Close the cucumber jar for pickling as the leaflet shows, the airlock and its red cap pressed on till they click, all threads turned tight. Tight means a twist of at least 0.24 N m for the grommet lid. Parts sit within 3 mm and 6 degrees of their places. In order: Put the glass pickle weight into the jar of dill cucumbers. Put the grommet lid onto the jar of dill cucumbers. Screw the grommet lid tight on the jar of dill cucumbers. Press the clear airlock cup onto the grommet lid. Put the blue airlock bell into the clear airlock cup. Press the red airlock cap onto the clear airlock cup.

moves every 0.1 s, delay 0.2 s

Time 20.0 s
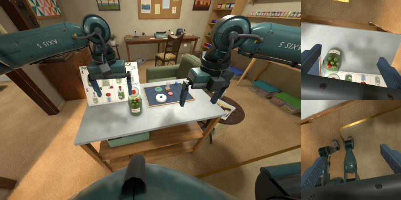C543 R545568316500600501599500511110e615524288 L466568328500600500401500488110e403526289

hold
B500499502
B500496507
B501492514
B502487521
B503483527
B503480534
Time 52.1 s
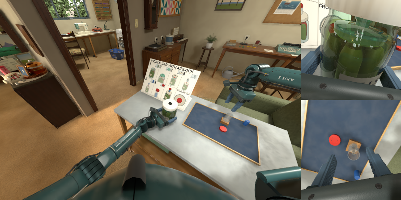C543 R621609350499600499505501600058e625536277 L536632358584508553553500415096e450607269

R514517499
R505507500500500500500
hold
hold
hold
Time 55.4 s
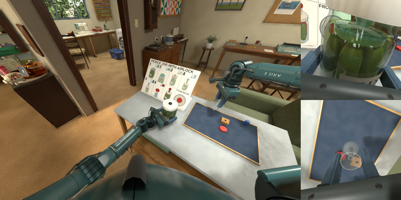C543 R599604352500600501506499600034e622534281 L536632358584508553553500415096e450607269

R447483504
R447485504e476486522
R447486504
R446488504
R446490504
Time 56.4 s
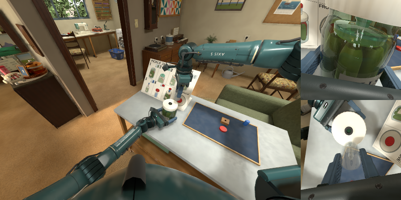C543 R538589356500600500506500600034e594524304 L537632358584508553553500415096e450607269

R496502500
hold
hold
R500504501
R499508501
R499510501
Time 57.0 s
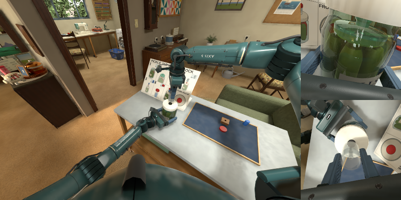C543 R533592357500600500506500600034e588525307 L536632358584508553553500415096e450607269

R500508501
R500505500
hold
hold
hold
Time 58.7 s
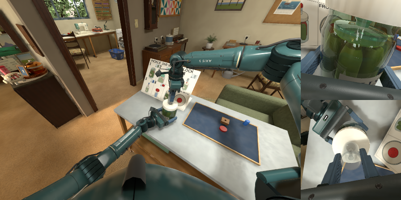C543 R532597357500600501506499600034e587526308 L536632359584509553553500415096e450607270

R500496500
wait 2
R500496500499500500519
hold
R500499499
hold
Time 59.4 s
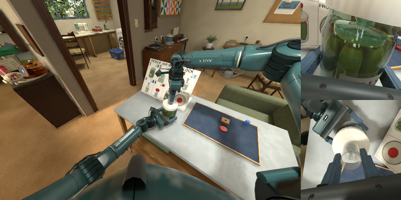C543 R532597357499600500506500600039e588526308 L536632358584509553553500415096e450607269

hold
hold
R500495500
R500483500
R507472500500499499490
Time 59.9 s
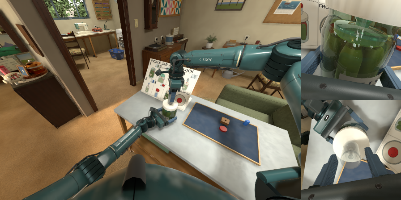C543 R532596357500600500506500600053e587526308 L536632358584509553553500415096e450607270

R518464499500496499500
R531469497500494499500
R543482496500493499500
R551495496500493499500
R553502496500493499500
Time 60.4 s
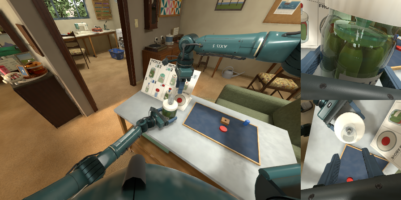C543 R542581356501600500499500600043e593520304 L537632358584509553553500415096e450607270

R552506495500493499500
R552509495500493499500e528506478
R552512496500494499500
R550514496501494499500
R550516496501493498500
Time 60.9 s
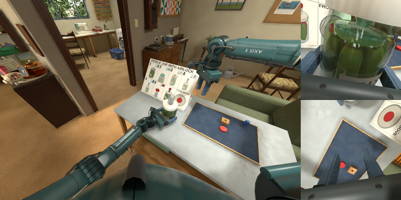C543 R569583354503600500487500599043e610523292 L536632358584509553553500415096e450607270

R550516496500493498500
R550517496500494499500
R549518496501494499500
R549519496501493499500
R549519497500493499500e509507486
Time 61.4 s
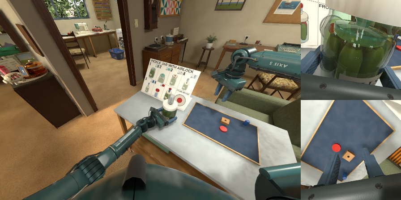C543 R600593351505600501474500596043e622530281 L536632358584509553553500415096e450607270

R549521497500493498500
R548521497501493498500
R548522496501494499500
R548523496501494499500
R546524497501493499500
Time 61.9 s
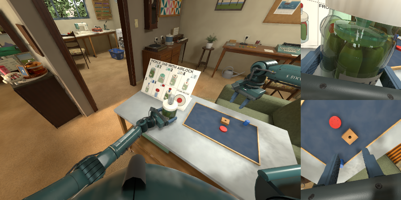C543 R627604349507600502461500592043e627536274 L536632358584509553553500415096e450607270

R546525497501493498500
R546527497502493498500
R543528497502494499500
R536527498501494499500
R525524499501495499500
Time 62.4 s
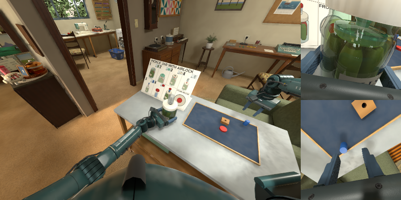C543 R653618346508600505449500586043e627541274 L536632358584509553553500415096e450607270

R513517500501497499500
R505508500
hold
hold
hold
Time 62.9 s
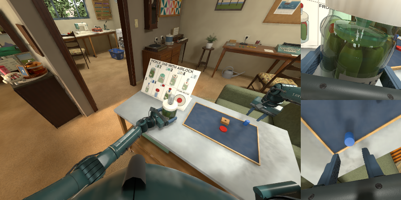C543 R662627346509599506444500583043e624548279 L536632358584508553553500416096e450607269

R496508498
R493517496
R495520497
R497518498
R498511500
R500503500
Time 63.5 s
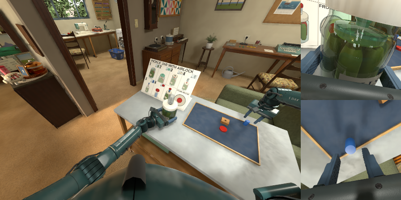C543 R660633345509599506444500583043e624549279 L536632358584508553553500416096e450607269

R500500500
R500500500500500500469
hold
hold
hold
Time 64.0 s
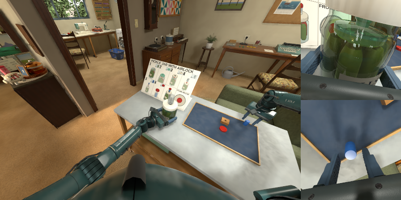C543 R660636344509599506444500583041e624551280 L536632358584508553553500415096e450607269

hold
hold
hold
hold
R497488500500501500500
R492476501500503500500e507482493
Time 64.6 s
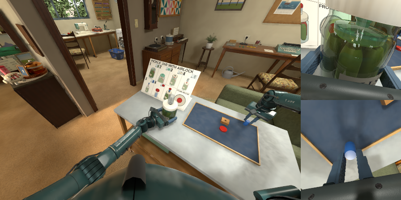C543 R660636344509599506444500583021e624551280 L536632358584508553553500415096e450607269

R480468502499505500500
R467465503499506500500
R459466503500507500500
R456469503500507501500
R454473504499507501500
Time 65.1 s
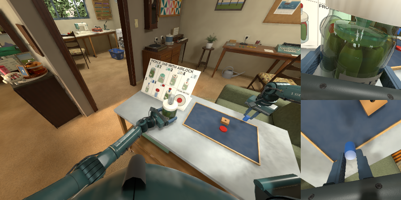C543 R651623345510599505450500586021e627542274 L537632358584508553553500415096e450607269

R452475504499507500500
R452476504499507500500
R452477504499507500500
R451478505499507501500
R450478505500507501500e490488516
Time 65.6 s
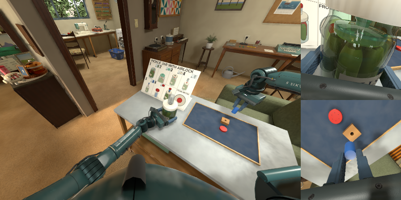C543 R626608348511599504462500593021e628537272 L536632358584508553553500415096e450607269

R451479504500507500500e488485517
R451480504499507500500
R450482504499507500500
R449482504500507500500
R449482505500507501500
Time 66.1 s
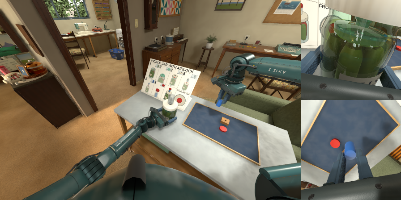C543 R598596351511599503475500597021e622531281 L536632358584508553553500415096e450607269

R450483505500507501500e475485523
R449484505500507500500
R448484505500506500500
R448486505499507500500
R449487505500507500500
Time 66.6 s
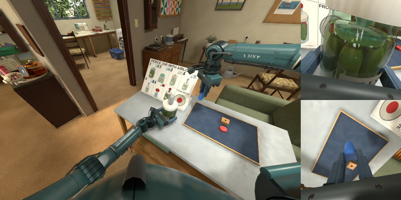C543 R570586353511599502489500599021e609523293 L536632358584508553553500415096e450607269

R448489505500507500500
R450493504500506500500
R460499504500505501500
R473504503500504501500
R486505501
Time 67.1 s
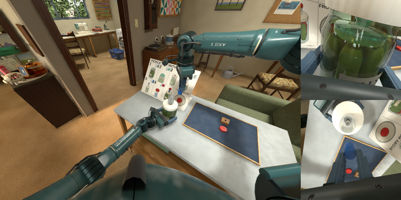C543 R541580356511599500501500600021e589519305 L537632358584508553553500415096e450607269

hold
hold
hold
hold
R501507501
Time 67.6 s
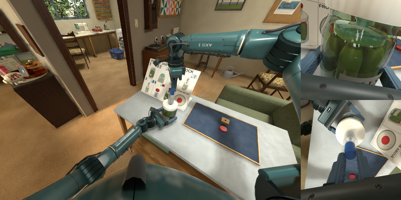C543 R533581357511599499505500600021e584519308 L536632358584508553553500415096e450607269

R501514501
R501518500
R501519500e499504502
R500516500
R499511500
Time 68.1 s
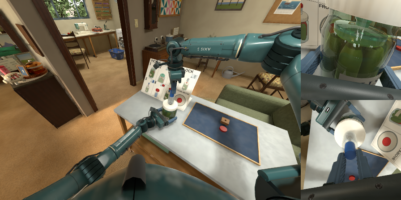C543 R534586357511599499505500600021e584522308 L536632358584508553553500415096e450607269

R500506500
hold
hold
R500500500500501500511
hold
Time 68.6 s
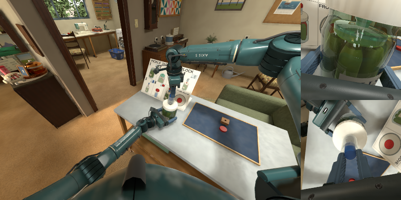C543 R534591357511599499505500600021e583523309 L536632358584509553553500415096e450607269

hold
hold
R501498500
R503488499500499500500
R509479498500498500530
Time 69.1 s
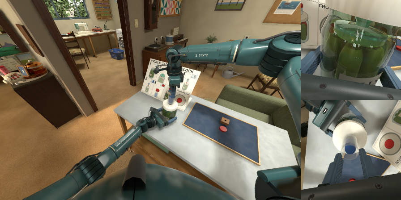C543 R534591357511599499506500600032e583523309 L536632358584508553553500415096e450607269

R526484494500497501500
R544495490500496502500
R552507488500496502500
R551515488500496501500
R549520488500496501500
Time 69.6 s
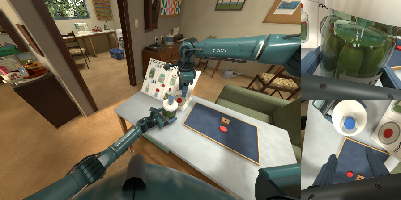C543 R548586354509600500500500600060e594521303 L536632358584509553553500415096e450607269

R549522488500495502500
R548524488500495502500
R548525489500496501500
R546526489500496501500e523514475
R546528489500496501500e520512475
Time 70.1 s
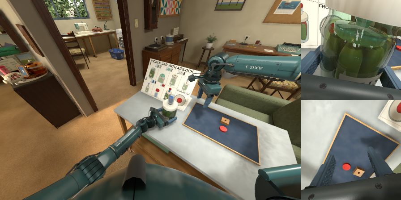C543 R575598347506600501492500600062e615529289 L536632358584509553553500415096e450607269

R546529489500496502500
R545530490500496502500
R545531490500496501500
R543532490500496501500
R542534490500496502500
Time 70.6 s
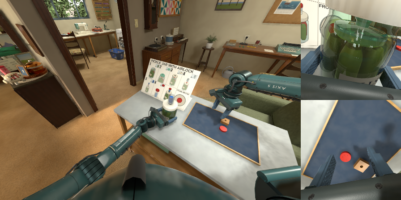C543 R601613341503600501484500599062e626537275 L536632358584509553553500415096e450607270

R538535491500496501500
R528532494500496501500
R517525496
R507514498500499500500
R502504500
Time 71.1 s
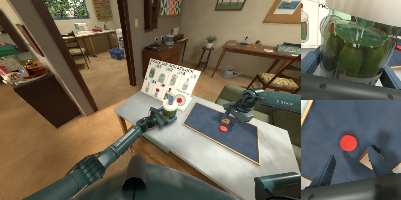C543 R620632336500600500476500597062e629543269 L536632358584509553553500415096e450607270

hold
hold
R494508498
R489516497
R491520498
R496519499
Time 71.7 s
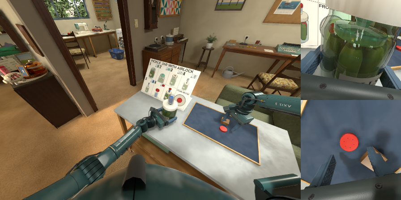C543 R620635336500600500476500597062e629544270 L536632358584509553553500415096e450607270

R498512500
hold
hold
R500500500500500500469
hold
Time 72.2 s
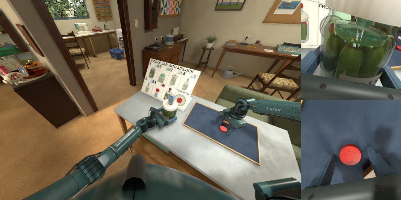C543 R618642335500600500476500597062e628546274 L536632358584508553553500415096e450607269

hold
hold
hold
hold
hold
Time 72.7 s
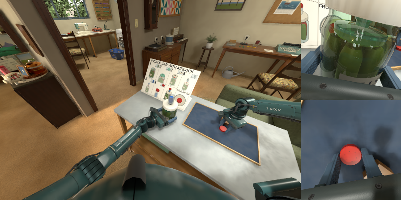C543 R618642335500600500476500597040e628546274 L536632358584508553553500415096e450607269

hold
R499489500
R495477501500501500500
R486467503500503500500
R477462506500504500500
R470461508500504500500
R466464508499504500500
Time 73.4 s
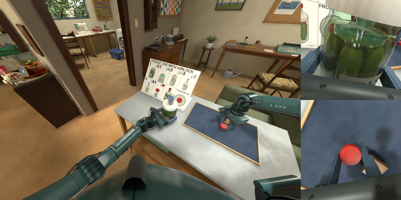C543 R615634336500600500478500597040e629544271 L536632358584508553553500415096e450607270

R464467509499503500500
R462468510500503500500
R460470510500504500500
R459471510499504500500e486484521
R459472510499504500500
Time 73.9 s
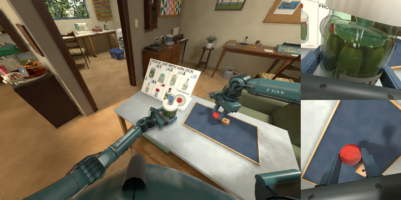C543 R596614341500600500485500599040e627539275 L536632358584508553553500415096e450607269

R459473510500504500500
R458474510500504501500
R457475511500504501500
R456477511500504500500
R455478511500503500500
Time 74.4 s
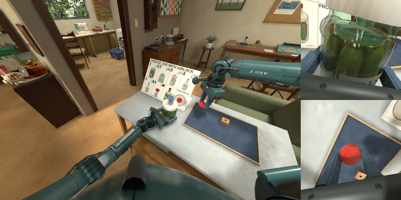C543 R573598347500600500493500600040e617531287 L536632358584508553553500415096e450607269

R455480512500503500500
R454483512500504500500
R453488512500504500500e463489522
R455494511500504500500
R467504508500503500500
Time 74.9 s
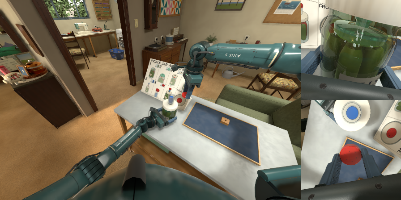C543 R548587353500600500500500600040e601525301 L536632358584508553553500415096e450607269

R481512504500502501500
R492510502
hold
hold
R500500500
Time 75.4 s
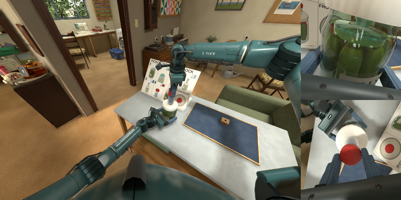C543 R532589357500600500505500600040e588525307 L536632358584508553553500415096e450607269

hold
R501504500
R502507500
R502509500
R501508500
hold
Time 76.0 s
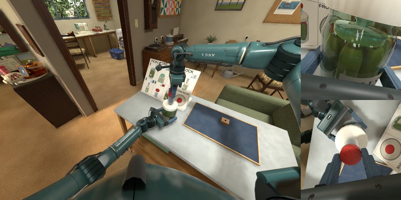C543 R533590357500600500505500600040e589526308 L536632358584508553553500415096e450607269

R500501500
hold
hold
R500503500
R500507500
R500508500
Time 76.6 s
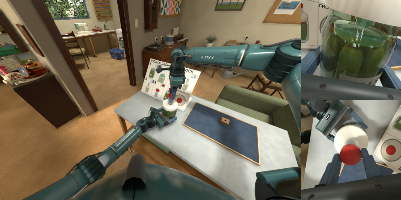C543 R533593357500600500505500600040e589527308 L536632358584508553553500415096e450607269

R500511500
hold
hold
hold
R501503500
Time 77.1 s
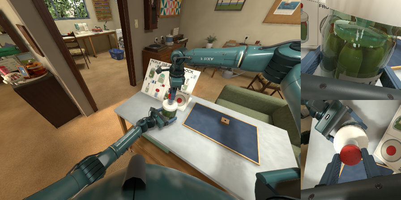C543 R533594357500600500505500600040e589527308 L536632359584509553553500415096e450607270

R501498500
R500497500
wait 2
R500497500500500500518 L500500500500501500514
hold
L500500500500500500500
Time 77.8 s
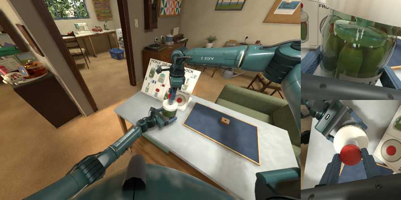C543 R533593357500600500505500600040e589527308 L536632358584509553553500416096e450607269

hold
hold
hold
R500495499 L495499497
R500486500 L487498493
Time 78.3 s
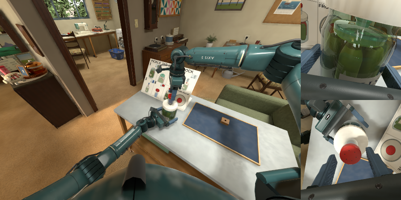C543 R533593357500600500505500600058e589527308 L536632358584509553553500415110e450607270

R501475497 L477497486
R502467491500499499500 L468495479
R505469479500497499500 L462493476
R508478466500494500500 L460493474
R509487459499493500500 L466493478
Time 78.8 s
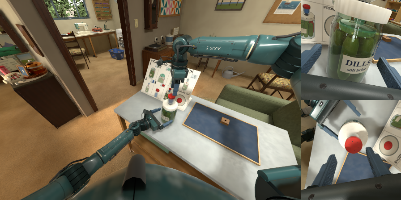C543 R534581354500600500504500600058e590523306 L525630351584509553553500415110e437610265

R510491457499493500500e524492481 L474495483
R508493462500494500500 L484497490
R507495471500496500500 L493498496
R504498482499497500500 L499499500
hold
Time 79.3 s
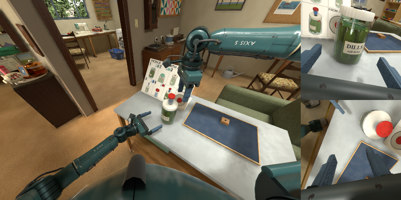C543 R538574333500600501492499600058e603517297 L510627342584509553553500415110e418610256

R500500499
hold
hold
hold
hold
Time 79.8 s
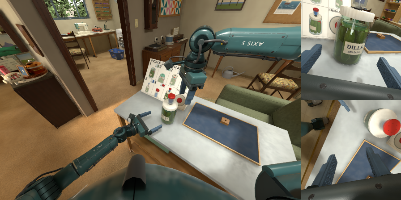C543 R539574330500600500490500600058e605517295 L510627342584509553553500415110e418610255

hold
hold
hold
hold
hold
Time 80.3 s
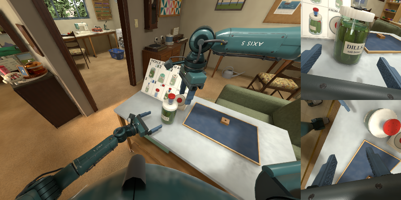C543 R539574330500600500490500600058e605517295 L510627342584509553553500415110e418610255

done
